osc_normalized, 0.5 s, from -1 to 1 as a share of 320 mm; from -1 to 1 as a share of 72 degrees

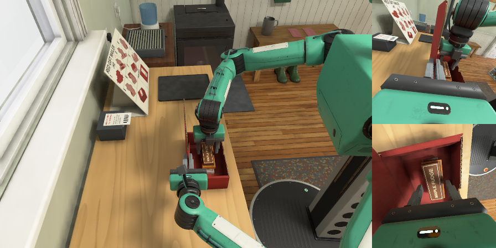R 572 41 67, 0 0 -100, -99 -12 0, 60. L 640 159 165, 8 -98 -17, -100 -8 1, 5. Base. Camera 604 674 836, 6 -71 -70, -100 -7 -1

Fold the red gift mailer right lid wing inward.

[0.021, -0.115, 0.193, 0.128, 0.016, 0.007, -0.13, 0.000, 0.000, 0.000, 0.000, 0.000, 0.000, 1.00, 0.000, 0.000, 0.000]
